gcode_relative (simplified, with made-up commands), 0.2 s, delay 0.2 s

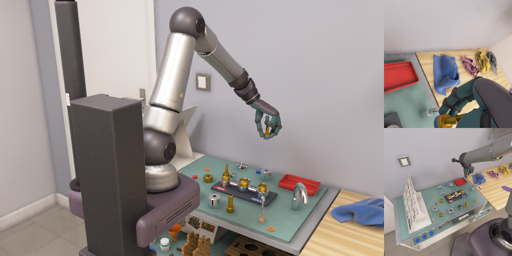R 564 -104 286, -11 -7 -99, 53 -85 0, 17, tips 14 30 125, 24 62 125, 6 63 125, -11 43 56, -22 42 51. Base. Camera -608 -609 724, 77 56 -32, 58 -81 -1

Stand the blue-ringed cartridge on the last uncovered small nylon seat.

G91 G1 X-0.4 Y0.7 Z-42.7 A0.0 B0.0 C0.0 S2.6
